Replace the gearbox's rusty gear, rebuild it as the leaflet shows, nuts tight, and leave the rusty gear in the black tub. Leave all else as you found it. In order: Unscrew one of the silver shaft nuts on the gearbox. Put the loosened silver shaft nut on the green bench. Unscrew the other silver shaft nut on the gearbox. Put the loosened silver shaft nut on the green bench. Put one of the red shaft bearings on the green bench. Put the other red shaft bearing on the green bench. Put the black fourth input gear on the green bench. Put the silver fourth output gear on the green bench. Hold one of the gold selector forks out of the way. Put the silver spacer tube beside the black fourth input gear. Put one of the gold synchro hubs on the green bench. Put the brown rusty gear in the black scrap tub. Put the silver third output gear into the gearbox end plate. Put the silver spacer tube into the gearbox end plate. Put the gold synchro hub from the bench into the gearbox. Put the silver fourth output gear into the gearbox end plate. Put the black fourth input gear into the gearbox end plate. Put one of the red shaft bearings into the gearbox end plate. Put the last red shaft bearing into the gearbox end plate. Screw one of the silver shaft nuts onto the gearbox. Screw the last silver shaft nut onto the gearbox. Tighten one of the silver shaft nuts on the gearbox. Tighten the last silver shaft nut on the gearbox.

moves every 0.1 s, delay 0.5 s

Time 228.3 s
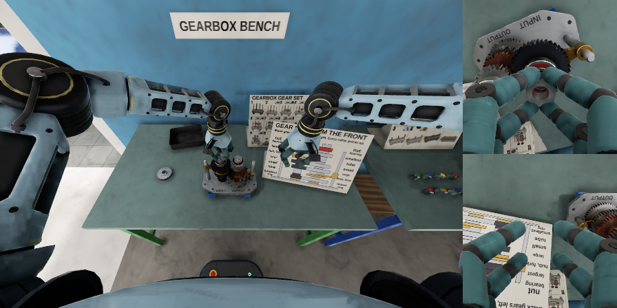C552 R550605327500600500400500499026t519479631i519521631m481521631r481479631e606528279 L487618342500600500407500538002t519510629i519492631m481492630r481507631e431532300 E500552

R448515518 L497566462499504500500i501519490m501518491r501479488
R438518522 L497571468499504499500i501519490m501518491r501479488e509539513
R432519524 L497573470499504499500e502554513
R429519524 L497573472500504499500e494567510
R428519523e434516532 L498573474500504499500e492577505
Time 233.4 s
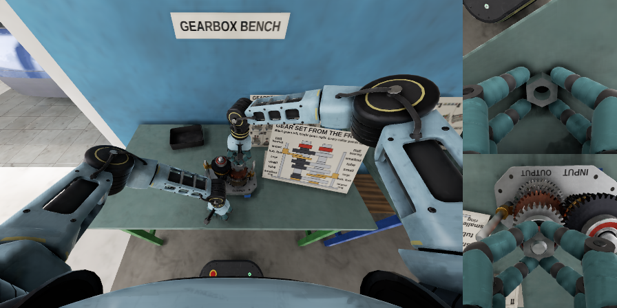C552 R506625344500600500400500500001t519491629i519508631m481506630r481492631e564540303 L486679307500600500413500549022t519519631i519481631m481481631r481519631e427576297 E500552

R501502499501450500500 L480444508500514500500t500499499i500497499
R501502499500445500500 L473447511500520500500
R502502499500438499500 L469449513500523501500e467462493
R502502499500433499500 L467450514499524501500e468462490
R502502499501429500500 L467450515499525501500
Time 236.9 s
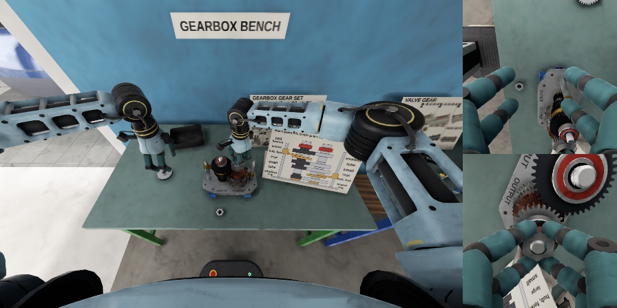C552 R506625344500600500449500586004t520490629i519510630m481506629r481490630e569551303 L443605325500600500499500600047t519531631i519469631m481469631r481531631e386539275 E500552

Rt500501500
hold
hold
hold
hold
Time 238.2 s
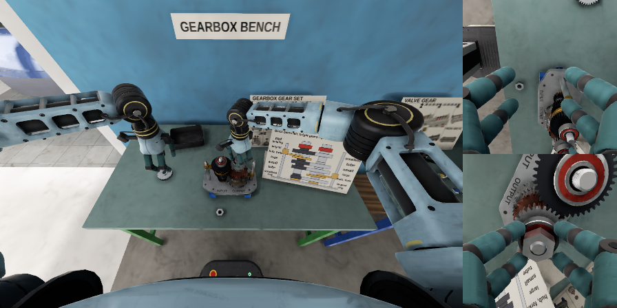C552 R506625344500600500447500585026t518479631i519521631m481521631r481479631e569551304 L443605325500600500499500600047t519531631i519469631m481469631r481531631e387538275 E500552

R501500498500572500500
R501500498500575500500e498496500 Le501501501
R501500498500576500500
R501499499501576500500
R501499499501576500500
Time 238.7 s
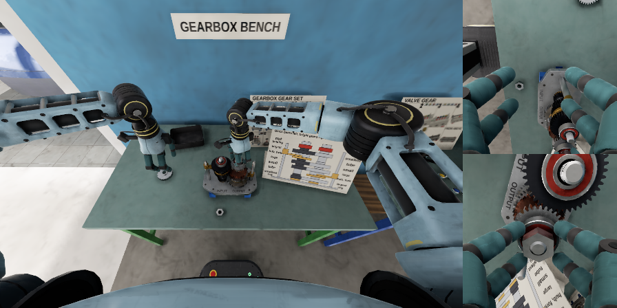C552 R506625344500600500462500592026t518479631i519521631m481521631r481479631e569551304 L443605326500600500499500600047t519531631i519469631m481469631r481531631e387538275 E500552

R501499499500576500500
R501500498500577500500
R501499499500577500500
R501499499500577500500e497495500
R501499499500576500500
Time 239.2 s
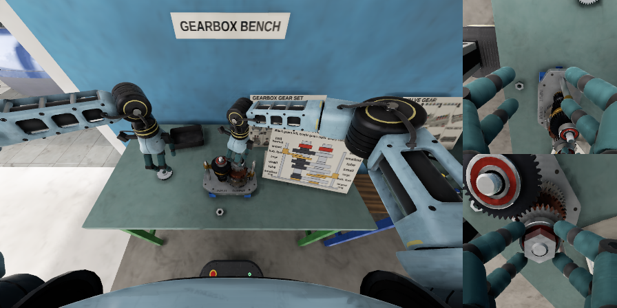C552 R506625344500600500563500578026t518479631i519521631m481521631r481479631e568549304 L443605326500600500499500600047t519531631i519469631m481469631r481531631e387538275 E500552

R501499499500576500500
R501499498500576500500
R501499499500576500500
R501499499500577500500
R501500499500577500500
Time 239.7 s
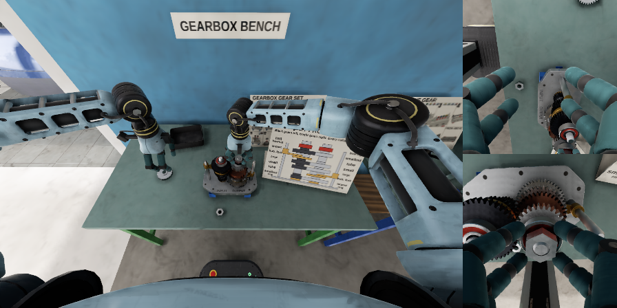C552 R506625344500600500600500497026t518479631i519521631m481521631r481479631e568548304 L443605326500600500499500600047t519531631i519469631m481469631r481531631e387538275 E500552

R501500499500577500500e495493500
R501500498500576500500
R501499498500576500500
R501499498500576500500
R501499499500576500500
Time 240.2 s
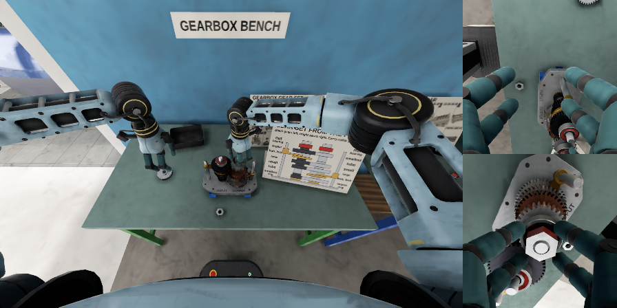C552 R506624344500600500542500409026t518479631i519521631m481521631r481479631e567546304 L443604326500600500499500600047t519531631i519469631m481469631r481531631e387538275 E500552

R501500499499576500500t500505500i500495500m500495500r500505500
R501499499499577500500
R502499499500573500500t500505500i500495500m500495500r500505500
R501499499500554500500t500505500i500495500m500495500r500505500
R501499499500532500500t500501500i500495500m500495500r500505500
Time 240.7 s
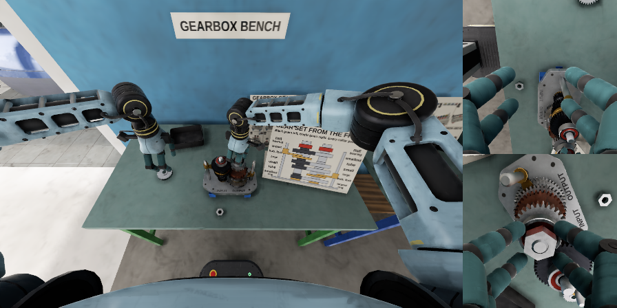C552 R506625344500600500445500416026t518479631i519521631m481521631r481479631e566543304 L443605326500600500499500600047t519531631i519469631m481469631r481531631e387538275 E500552

Ri500495500m500495500r500505500
Ri500495500m500495500r500505500
Ri500495500m500495500r500505500
Ri500500499m500495500r500501500
R501500499500496500500m500495500
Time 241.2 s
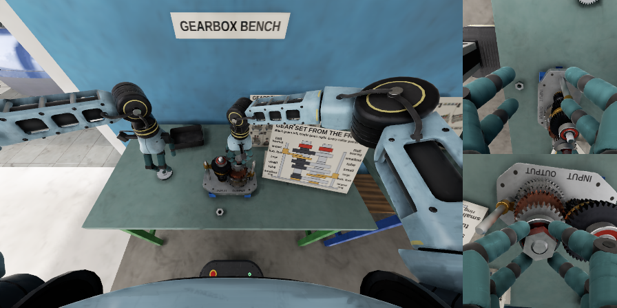C552 R506625344500600500400500492015t518484632i519515631m481515631r481485631e565541303 L443605326500600500499500600047t519531631i519469631m481469631r481531631e387538275 E500552

R501500498500477500500t500501499i500498499r500502499
R501500498500456500500t500507497i500489496m500492496r500510496
R501499498500438501500t500512496i500481493m500486492r500518492
R501499499500429501500t500515494i500477489m500481488r500523488
R502499499500426501500t500512495r500521489e502504500
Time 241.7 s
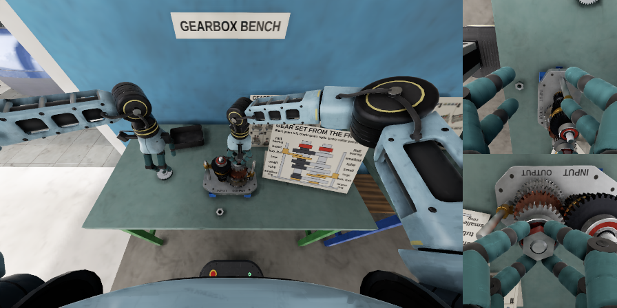C552 R506625344500600500400500499012t518483632i519512632m481509631r481489632e565541303 L443605326500600500499500600047t519531631i519469631m481469631r481531631e387538275 E500552

R502499499501424500500m500483490
R502498500501424500500m500484491
R502498500501424500500
R502498500500424500500
R501499500500424500500
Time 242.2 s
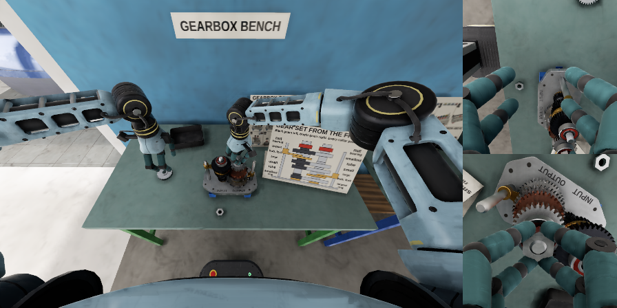C552 R506625343500600499420499440003t519489629i519508630m481505630r481492631e566543304 L443605326500600500499500600047t519531631i519469631m481469631r481531631e387538275 E500552

R501499501501424500500
R501499501501424501500
R501498501500424501500
R500498501500424501500
R500498501500424500500
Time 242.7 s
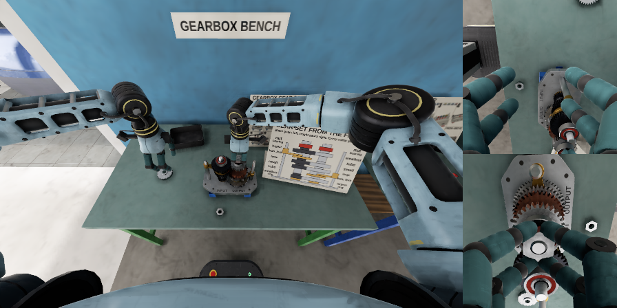C552 R506625343500600499508499400002t519490629i519509630m481505629r481492630e567544304 L444604326500600500499500600047t519531631i519469631m481469631r481531631e387538276 E500552

R500499501501424501500
R500499501501424501500
R499498501500424501500e500503500
R499498500500424500500
R499498500500423500500
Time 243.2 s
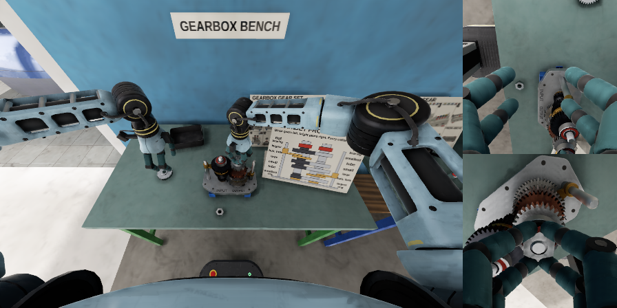C552 R506625344500600499588499453002t519490629i519509630m481505630r481492630e567547304 L443604326500600500499500600047t519531631i519469631m481469631r481531631e387538276 E500552

R499499500500423500500
R499499500500423501500
R499498499500424501500
R499498499500424501500
R499499499500424500500e498501500
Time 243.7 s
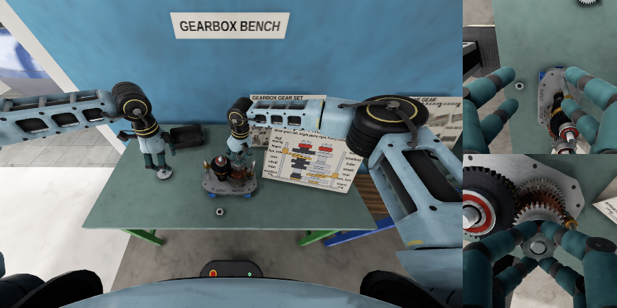C552 R506624344500600500587500549002t519490629i519508630m481505630r481492630e568549304 L443604326500600500499500600047t519531631i519469631m481469631r481531631e386538276 E500552

R499499498500427500500t499508497i500481490r500519490
R499499498500445500500t499503499i500488494m500491495r500512494
R499499498500469500500t499495501i500502499m500505500r500498499
R500499498500506500500t499490502i500512501m500515502r500488501
R500499498500538500500t499489502i500513501m500517502r500487501
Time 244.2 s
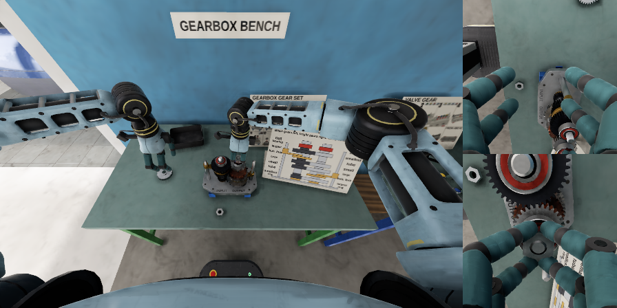C552 R506624344500600500515500599002t520490629i519508630m481505630r481492630e569550304 L443605326500600500499500600047t519531631i519469631m481469631r481531631e386538275 E500552

R500499498500560500500t499490502i500513501m500517502r500487501
R500499499500571500500t500496500i500506500m500508500r500493500
R501499499500575500500i500502500m500502500r500498500
R501499499500576500500t500501500r500501500e498497500
R502499499500576500500t500501500i500499500
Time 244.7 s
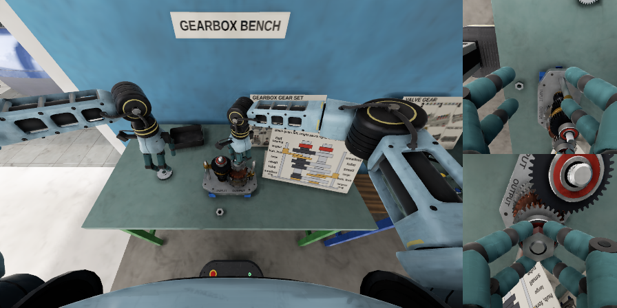C552 R506624344500600500453500588008t519486630i519511630m481508630r481489630e569550303 L443604325500600500499500600047t519531631i519469631m481469631r481531631e387538275 E500552

R501499498500576500500m500499500
R501500498500576500500
R501500498500576500500e497494500
R501500499500576500500
R501499499500577500500
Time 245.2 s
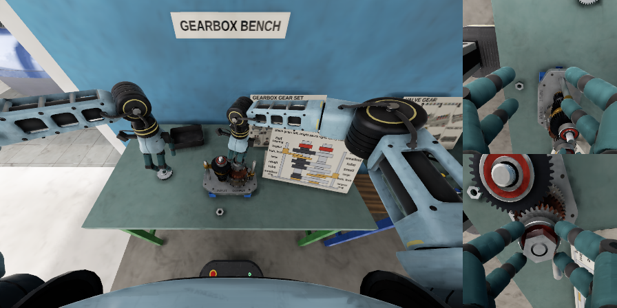C552 R506624344500600500547500589027t519478631i519522631m481522631r481478631e569550304 L443605326500600500499500600047t519531631i519469631m481469631r481531631e387538275 E500552

R501499499500577500500
R501499499500577500500
R501499499500576500500
R501499499500576499500
R501499499500576499500
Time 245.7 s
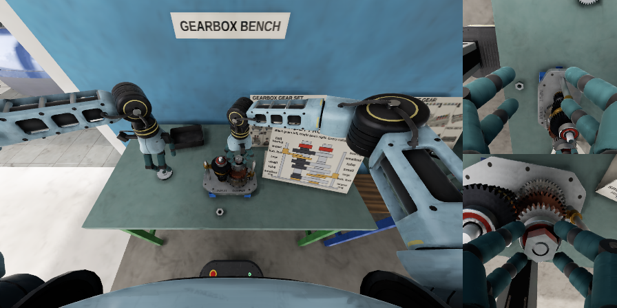C552 R506624344500600499600500508026t519479631i519521631m481521631r481479631e568548304 L443605326500600500499500600047t519531631i519469631m481469631r481531631e387538275 E500552

R501500499500577499500
R501500498500577500500
R501500498500577500500e495493500
R501499498500576500500
R501499499500576500500
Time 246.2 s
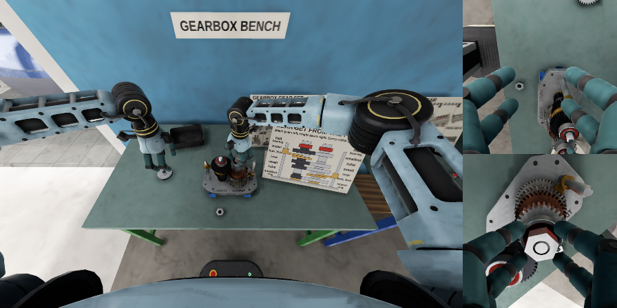C552 R506624344500600500560500420026t519479631i519521631m481521631r481479631e568546304 L443605326500600500499500600047t519531631i519469631m481469631r481531631e387538275 E500552

R501499499500576500500
R501499499500576500500t500505500i500495500m500494500r500506500
R501499499500576500500
R501499499500573500500t500505500i500495500r500506500
R501499499500554500500t500505500i500495500m500494500r500506500
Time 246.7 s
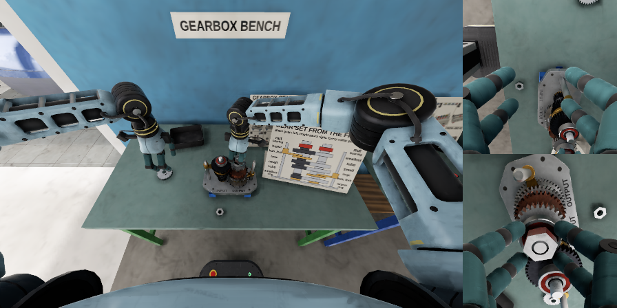C552 R506624344500600500463500407026t519479631i519521631m481521631r481479631e566544304 L443605326500600500499500600047t519531631i519469631m481469631r481531631e387538275 E500552

R501499499500532500500t500501500i500495500m500494500r500506500
R501499499500514500500t500500499i500495500m500494500r500506500
Rt500499500i500495500m500494500r500506500
Rt500499500i500499500m500494500r500501500
Rm500494499
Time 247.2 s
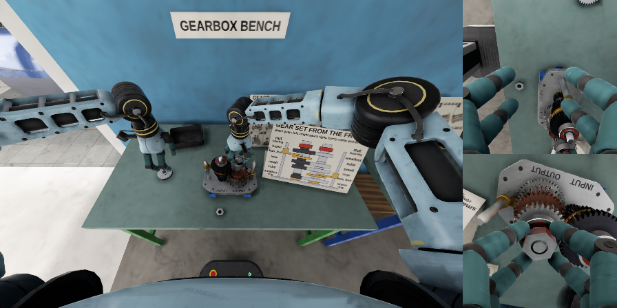C552 R506624344500600500402500480017t519483631i519516631m481516631r481484631e565541303 L443604326500600500499500600047t519531631i519469631m481469631r481531631e387538275 E500552

R501500498500496500500t500503499i500494498m500495498r500507497
R501500498500478500500t500509497i500486494m500488494r500515493
R501500498500456500500t500512495i500480491m500483490r500521490
R501499498500438500500t500508497i500485493m500487493r500516493
R501499499500429501500t500506497i500485493r500516492
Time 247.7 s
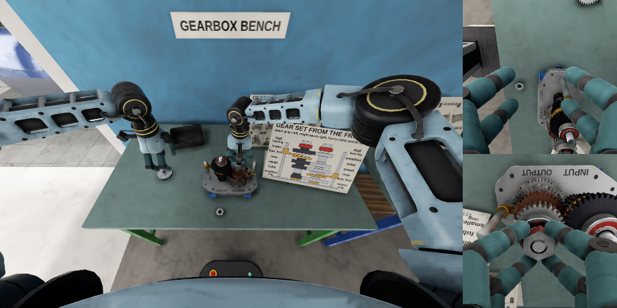C552 R506624344500600500400500499013t519483631i519512632m481509632r481489632e565540303 L443604326500600500499500600047t519531631i519469631m481469631r481531631e387538275 E500552

R502499499500425501500t499507497i500484492m500486492r500517491
R502499499500424500500t499508497i500482491m500484491r500519490
R502499499501424500500t499509496i500481490m500483490r500520489
R502499500501424500500e502504500
R502498500500424500500
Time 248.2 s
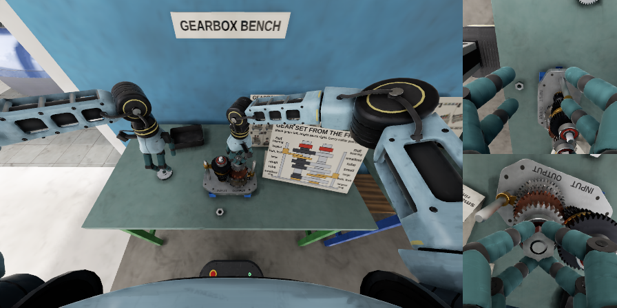C552 R506624343500600500410500457005t519488629i519509631m481505630r481492631e565542303 L444605326500600500499500600047t519531631i519469631m481469631r481531631e387538275 E500552

R501498500500424500500
R501498500500424500500
R501498500500424501500
R501498501501424501500
R501498501501424501500
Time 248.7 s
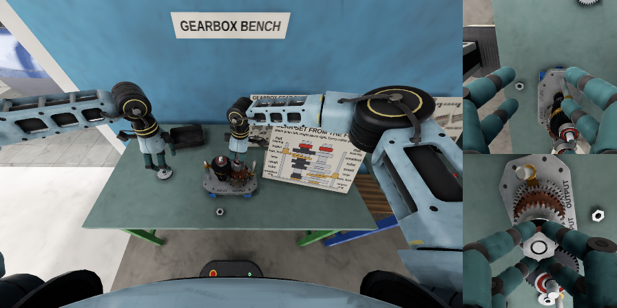C552 R506624344500600500488500401004t519489629i519509631m481505630r481493630e567545304 L444605326500600500499500600047t519531631i519469631m481469631r481531631e387538275 E500552

R501498501501424501500
R500498501500424501500
R500498501500424500500e499502500
R500498501500424500500
R499498501501424501500
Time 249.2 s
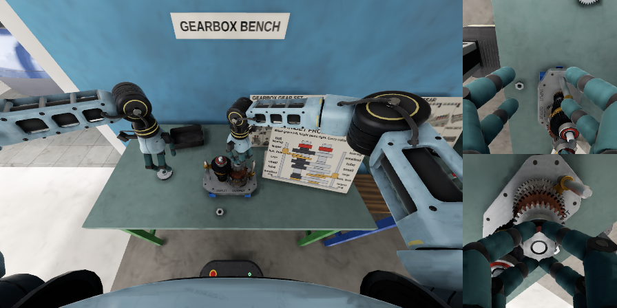C552 R506624343500600499577499436004t519489629i519509631m481505630r481493630e567547304 L443605326500600500499500600047t519531631i519469631m481469631r481531631e387538276 E500552

R499498500500424501500
R499498500500424501500
R499498500500423500500
R499498500500423501500
R499498499500423501500
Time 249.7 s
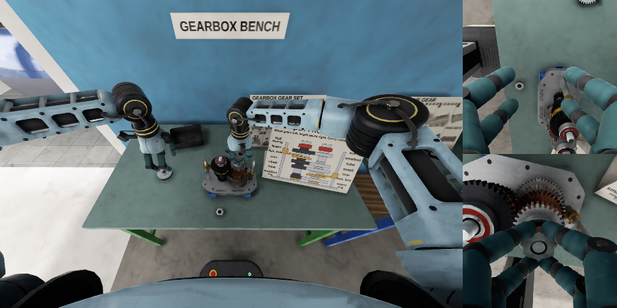C552 R506624344500600499595500531004t519489629i519509630m481505630r481493630e568548304 L443605326500600500499500600047t519531631i519469631m481469631r481531631e387538276 E500552

R499498499500424501500
R499498499500427500500m500484491r500519490e497499500
R499499498500445500500t500504499i500488494m500491495r500512494
R499499498500469500500t500496501i500501499m500505500r500497499
R499499498500506500500t499491502i500511500m500515501r500487500
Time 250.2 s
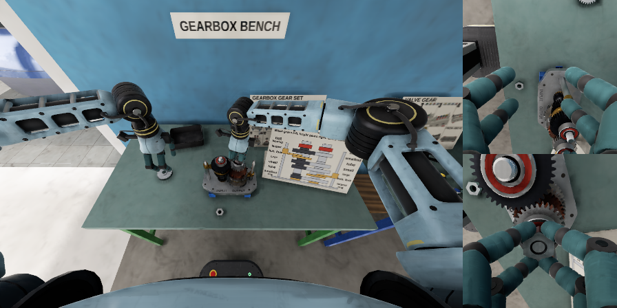C552 R506624344500600500534500594004t519489629i519509630m481505630r481493630e568550304 L443605326500600500499500600047t519531631i519469631m481469631r481531631e386538275 E500552

R499499498500538500500t499490502i500512501m500517502r500486501
R500499498500560500500t499491502i500513501m500517502r500486501
R501499498500571500500t500496501i500506501m500508501r500492501
R501499499500575500500t500499500i500502500m500502500r500498500
R501499499500576500500t500501500r500501500
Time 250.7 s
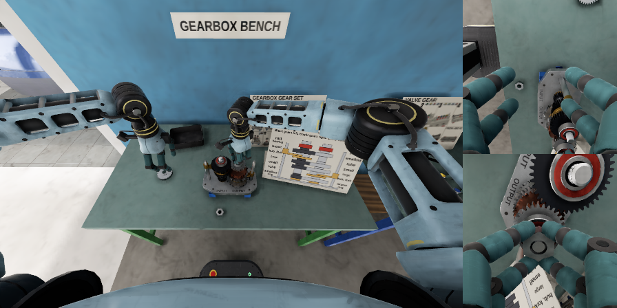C552 R506624344500600500452500587007t519487629i519510630m481506630r481491630e569550304 L443605326500600500499500600047t519531631i519469631m481469631r481531631e387538275 E500552

R501499499500576500500i500499500
R501499499501576500500
R501500498501576500500
R501500498500577500500e498496500
R501500498500577500500
